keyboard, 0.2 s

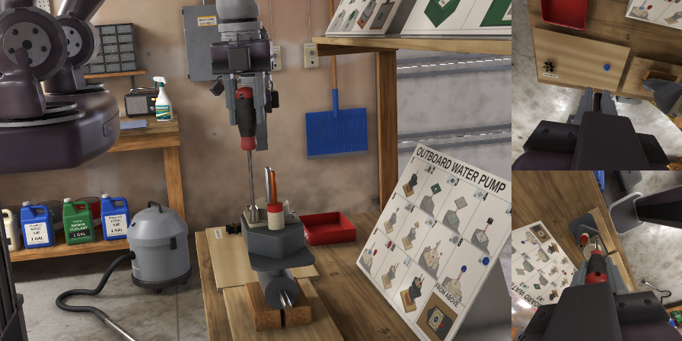R -24 141 984, 0 100 1, -99 0 13, 33. L -8 250 1305, 0 100 0, 14 0 -99, 19. Base. Camera 533, -2 23 97, 100 7 0

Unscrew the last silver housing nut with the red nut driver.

R> a4 f1 s2 x33
